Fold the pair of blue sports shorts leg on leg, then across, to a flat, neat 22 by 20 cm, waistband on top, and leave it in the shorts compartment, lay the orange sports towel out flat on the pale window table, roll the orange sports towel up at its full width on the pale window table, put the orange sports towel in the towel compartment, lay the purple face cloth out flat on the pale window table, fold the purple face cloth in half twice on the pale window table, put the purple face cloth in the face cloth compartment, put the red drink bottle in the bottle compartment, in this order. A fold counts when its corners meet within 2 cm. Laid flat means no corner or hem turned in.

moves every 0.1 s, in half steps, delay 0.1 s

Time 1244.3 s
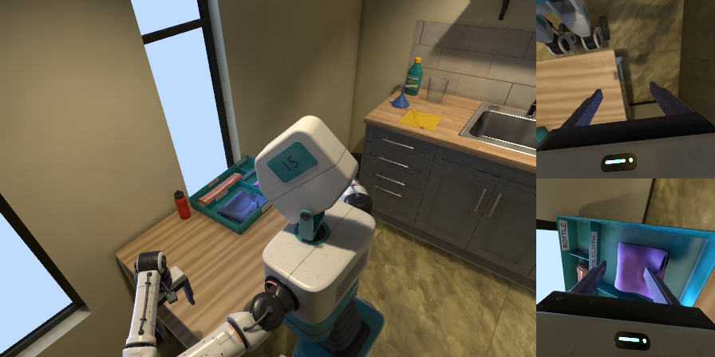C538 R479772597464589527570545445088e555700525 L411738383501600500434500425110e422689311

R507464487491500486500
R512466484489500485500
R515468479489500485500
R518472473489500485500
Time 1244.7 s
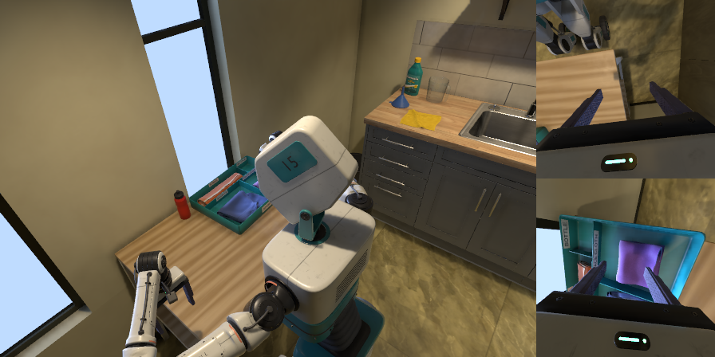C538 R481763594474594521574533442088e548696524 L411738383501600500434500425110e422689311

R521476470487500485500
R523482464487500485500
R523486462489500485500
R518492477494500490500
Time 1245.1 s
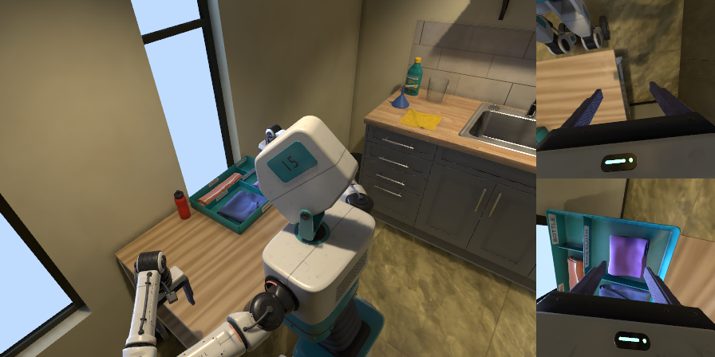C538 R485757587485598512577519440088e546692524 L411738383501600500434500425110e422689311

R506498493
R500502500498500500500
hold
hold
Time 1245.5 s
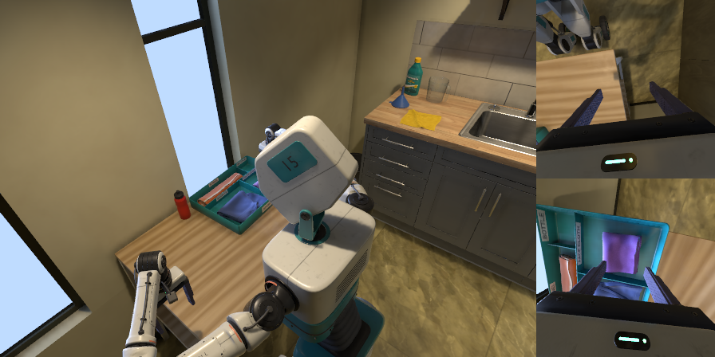C538 R487757585489599509578514439088e546691524 L411738383501600500434500425110e422689311

hold
R500500498502486499497
R500500498507470497500
R502502499507466497500
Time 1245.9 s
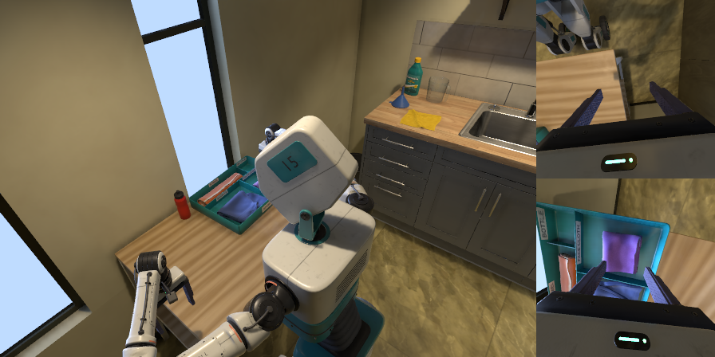C538 R487757584489599509581514443088e546691524 L411738383501600500434500425110e422689311

R502502499504466499500
R500504498504466499494
R500504498507466497491
R500504498507466497500
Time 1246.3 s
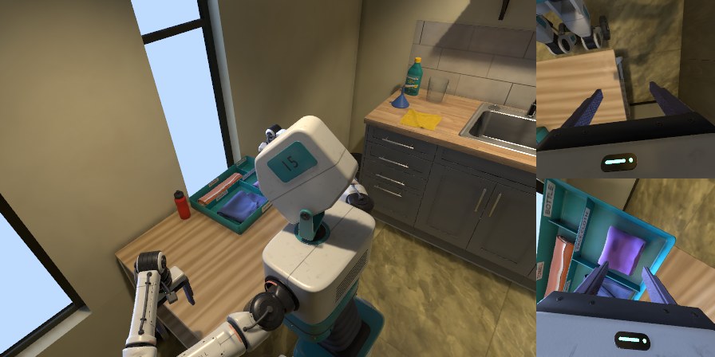C538 R487757584488599511593515467079e550691524 L411738383501600500434500425110e422689311

R502504499507468497497
R502506499507468497500
R500508498507466497497
R500508498505466497500
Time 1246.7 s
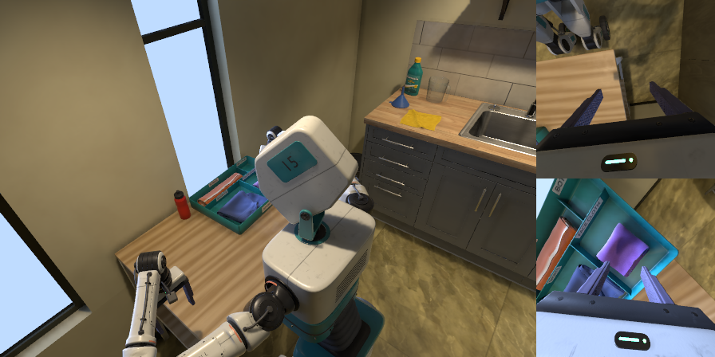C538 R488758584487598513599514492073e553691525 L411738383501600500434500425110e422689311

R502506499504466499497
R500506498506466499500
R500508498507468497500
R501510496505468497500
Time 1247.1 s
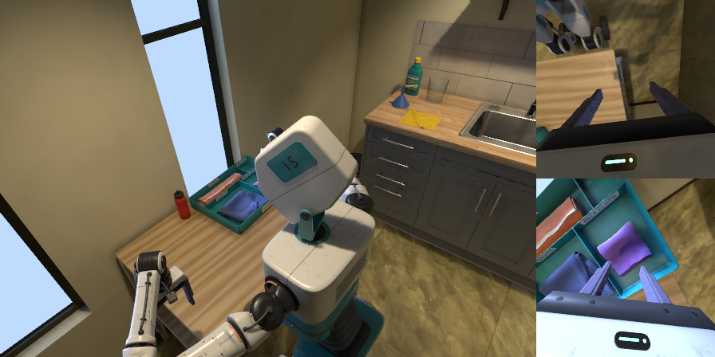C538 R488760583485598514597512519067e555692525 L411738383501600500434500425110e422689311

R502510499505466497495
R500510498507466497500
R500510498507466497500
R502512499507468497500
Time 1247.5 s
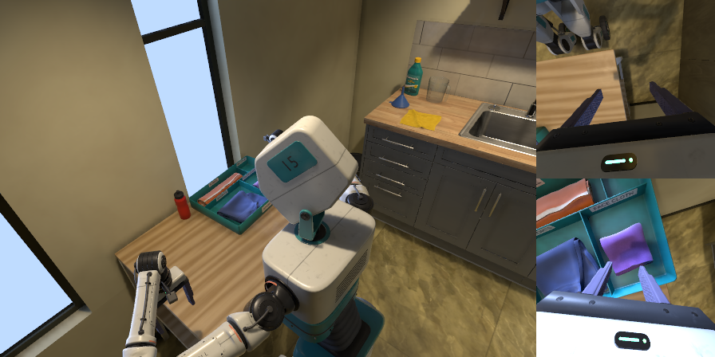C538 R488762583484598514589508544062e557693526 L411738383501600500434500425110e422689311

R502516499506468499495
R500518498504466499500
R500520498505466497500
R499520498507466497500
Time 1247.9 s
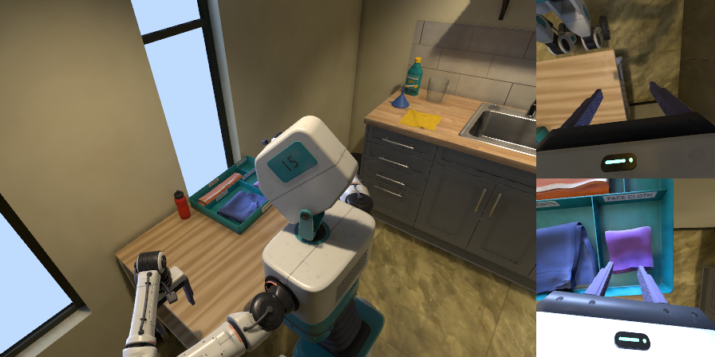C538 R489765582482597514575505566057e559695526 L411738383501600500434500425110e422689311

R500524500507468497500
R502530500504478499500e502506500
R500534500502490500497
R500530500500496500500
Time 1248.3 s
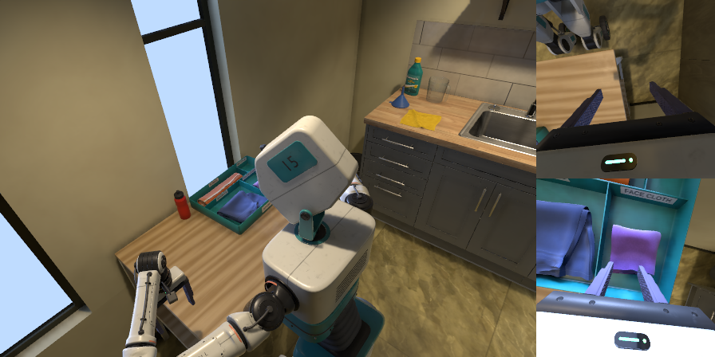C538 R488771582480597514558500581057e560697526 L411738383501600500434500425110e422689311

R500522500
R500514500
R500512500
R500510500
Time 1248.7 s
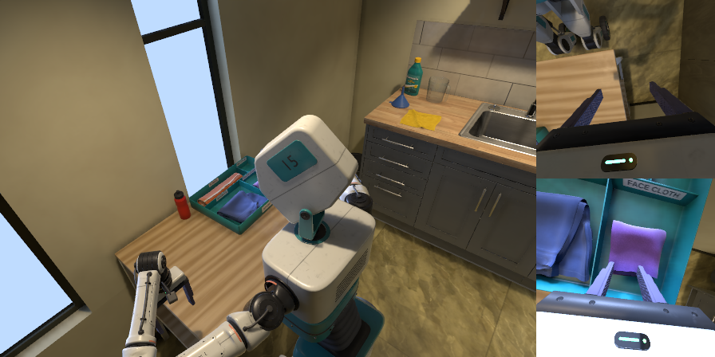C538 R489776582480597514556500583054e560699526 L411738383501600500434500425110e422688311

R500506500
hold
R500502500
hold
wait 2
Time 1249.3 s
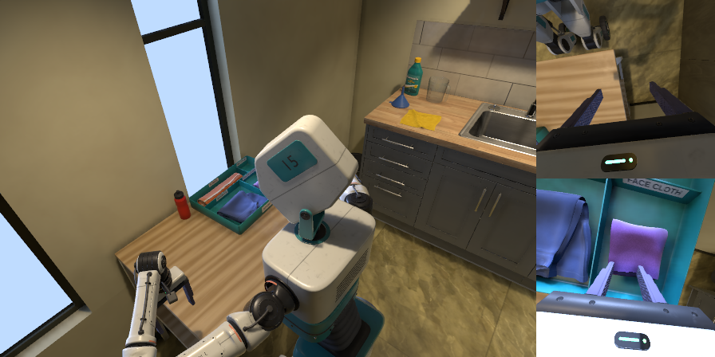C538 R489777582480597514557500582054e559700526 L411738383501600500434500425110e422688311

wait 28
R498478500501500502500
R498456500503500505505
R499448498506500508500
R499450496509500512512
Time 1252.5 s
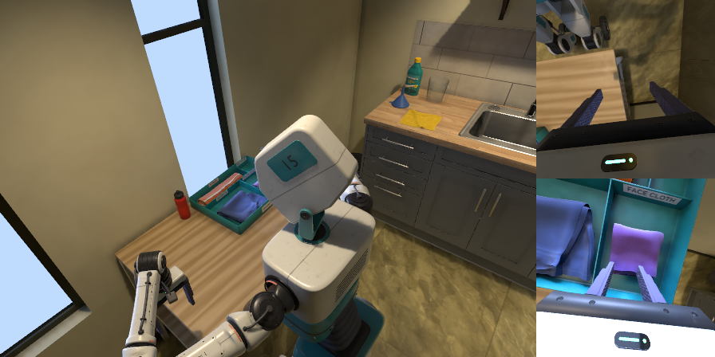C538 R488771582477596515557500582054e562698526 L411738383501600500434500425110e422688311

R496452491510500517500
R493452484510500517520
R490456479512500517500
R487462476512500519528
